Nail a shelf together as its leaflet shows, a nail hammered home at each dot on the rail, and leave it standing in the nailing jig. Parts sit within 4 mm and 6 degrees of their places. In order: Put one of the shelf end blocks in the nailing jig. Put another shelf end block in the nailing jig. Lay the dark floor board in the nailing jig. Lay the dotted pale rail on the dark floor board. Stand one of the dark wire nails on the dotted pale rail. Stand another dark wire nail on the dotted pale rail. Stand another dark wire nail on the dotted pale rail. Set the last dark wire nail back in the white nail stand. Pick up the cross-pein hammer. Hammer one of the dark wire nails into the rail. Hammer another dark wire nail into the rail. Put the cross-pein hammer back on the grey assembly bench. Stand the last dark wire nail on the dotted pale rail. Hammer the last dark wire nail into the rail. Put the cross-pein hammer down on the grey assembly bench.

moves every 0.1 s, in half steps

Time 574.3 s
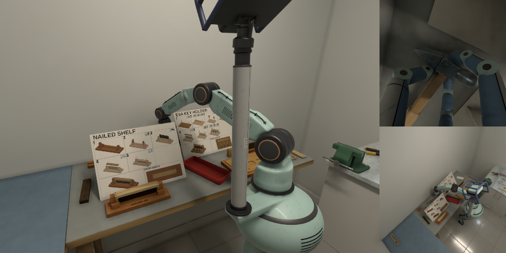C521 R464648547503600509537507407026t500484645i534502646m498513641e520548489

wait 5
R500496500m523475471
hold
hold
R503508499
R504520500
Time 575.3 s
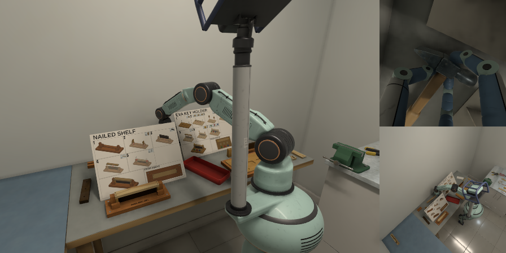C521 R464649546503600509537507407026t500484645i534502646m498513641e520547489

R502522501
R499516502
R500508500
hold
hold
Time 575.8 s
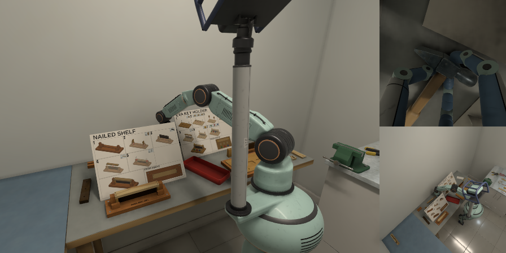C521 R465653547503600509537507407026t500484645i534502646m498513641e519550490

hold
R500500500t500513494i473490489m514487488
Rt500501500i499500500m501500500
Rt500498500i501501500m498501500
Rt500496499i502503500m496502500
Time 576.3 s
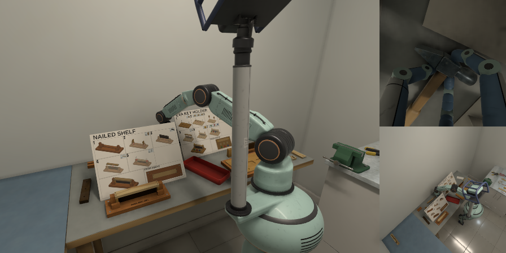C521 R465654547503600509537507407032t500481646i538502646m497515642e519550490

Rt500488500i505507500m484506502
Rt500479501i508513500m472509504
Rt500482501i503518500m475504504
Rt500492500i497510500
Rt500499500i491504500
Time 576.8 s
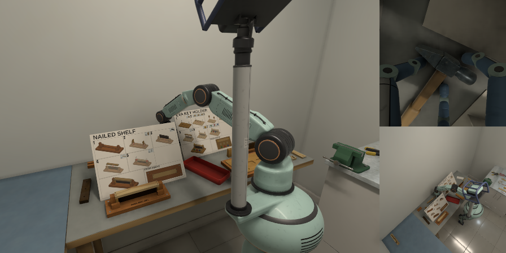C521 R465653547503600508537507407063t500461646i540520646m471520645e519550490

Ri492499500m495499501
Ri494499500m495499501
R500500500m494499502
Ri497500500
Ri496500500m495500502
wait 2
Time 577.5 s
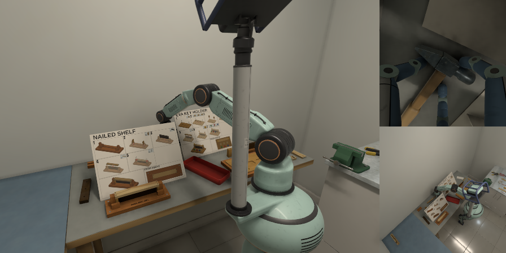C521 R465653547503600508537506407061t500462646i534520647m467518647e519549490

R498490499i497498499
R497476501
R497462503m500501499
R493456501m503501499
R476458496
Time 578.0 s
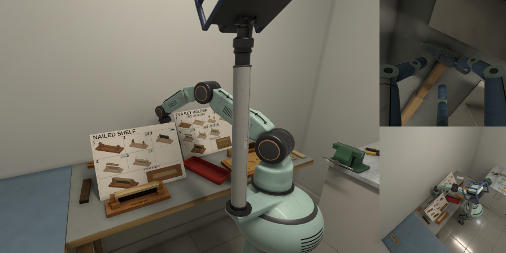C521 R464644547503600509537507407060t500462646i531519646m466519647e520546489

R454458490i501500500
R440452484
R439440479
R455424477497500501500
R475414481496500500500
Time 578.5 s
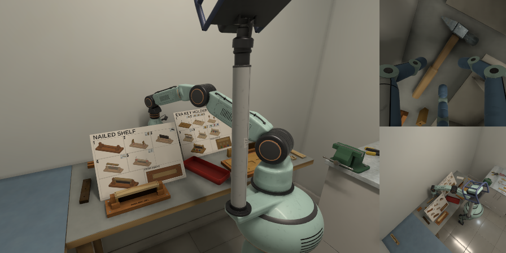C521 R450627542503600508537506407060t500462646i532519646m467520647e515549485

R492408484496500500500
R503406482495500502500
R516398483
R524392484497500501500
R528396479496500500500
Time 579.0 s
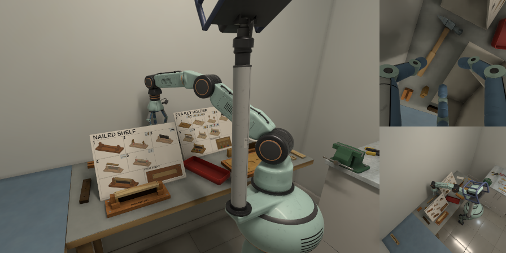C521 R453600537501600505537504407060t500462646i532519646m467520647e520538481

R533400472496500500500
R542408457496500500500
R549420440
R555438425497500501500
R558454416496500500500
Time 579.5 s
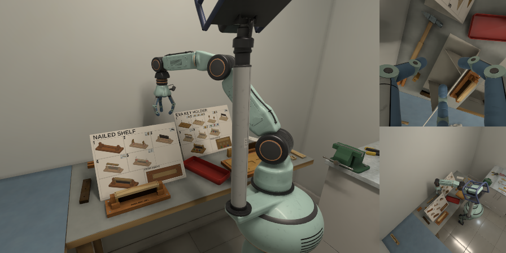C521 R466578521500600502537502407060t500462646i532519646m467520647e533517470

R556468411
R554480405
R549498401498500499500
R545514402
R540526402
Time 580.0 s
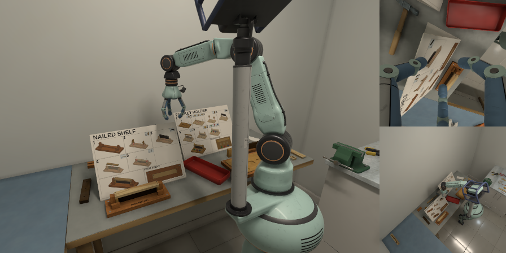C521 R479577495500600501537501407060t500462646i532519646m467520647e552500453

R534532408
R528530423
R520524441
R510512470
hold
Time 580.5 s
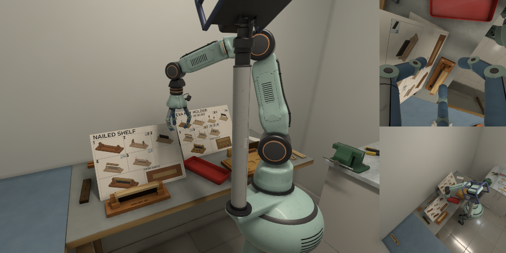C521 R485583479500600501537501407060t500462646i532519646m467520647e562496446

hold
hold
R500500500
hold
hold
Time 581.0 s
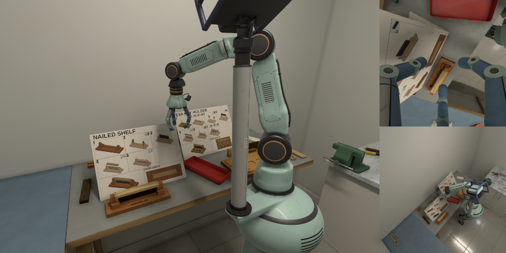C521 R485583479500600500537500407060t500462646i532519646m467520647e561496446

hold
hold
hold
hold
hold
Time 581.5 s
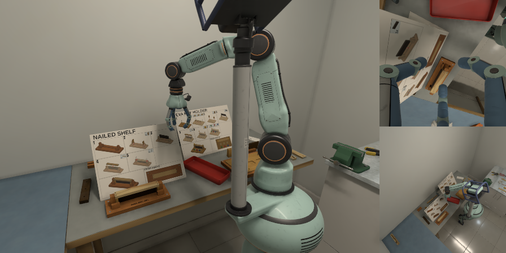C521 R485583479500600500537500407060t500462646i532519646m467520647e561496446

done
